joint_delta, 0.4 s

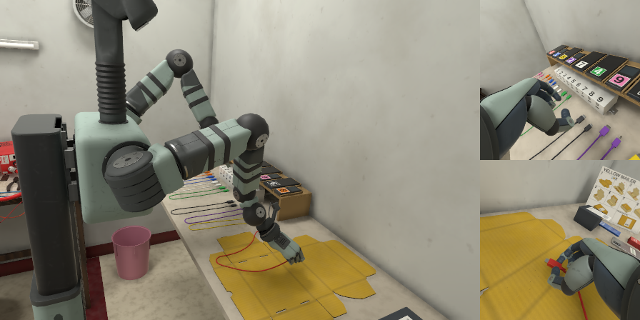R joints 110 -8 22 103 54 20 99, 537 -183 45, 47 15 -87, 31 -95 0, 3, tips 15 27 90, 15 47 92, 5 38 52, -9 36 47. L joints 139 6 22 124 56 11 95, 506 265 193, 49 -9 -87, -18 -98 0, 11, tips 15 -23 90, 14 -56 92, 6 -37 62, -8 -34 55. Torso joints 748. Base. Camera -21 -818 647, 45 83 -33, 89 -45 8

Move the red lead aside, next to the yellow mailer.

R500503498501498502499497t500506497i501494496m500500501r500500500 L501497502499502497502499t500500500i500500500m500500499r500500500 B500589500
